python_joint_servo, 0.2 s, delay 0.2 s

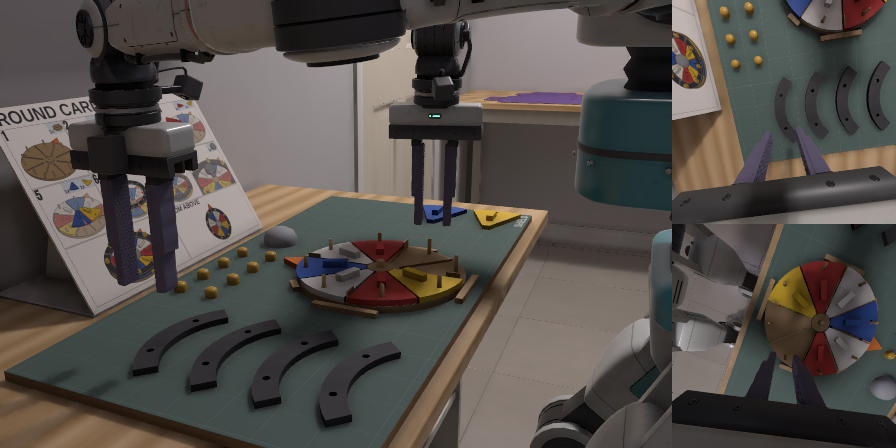R joints 97 17 -110 114 -92 71 -7, 339 -26 86, 1 1 -100, 97 24 1, 30. L joints 81 51 -84 75 -95 87 -67, 539 368 104, 0 0 -100, -100 0 0, 43. Torso joints 309. Base. Camera 66 874 359, 42 -86 -29, -90 -43 -2
right.servo_j([1.690, 0.291, -1.918, 1.996, -1.601, 1.232, -0.120])
right.gripper.move(0.030)
left.servo_j([1.406, 0.893, -1.471, 1.308, -1.661, 1.517, -1.163])
left.gripper.move(0.043)
torso.move(0.309)
base.move(0.000, 0.000, 0.000)

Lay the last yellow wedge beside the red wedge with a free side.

right.servo_j([1.744, 0.627, -2.019, 2.231, -1.672, 1.214, -0.117])
left.servo_j([1.407, 0.893, -1.471, 1.308, -1.662, 1.518, -1.163])
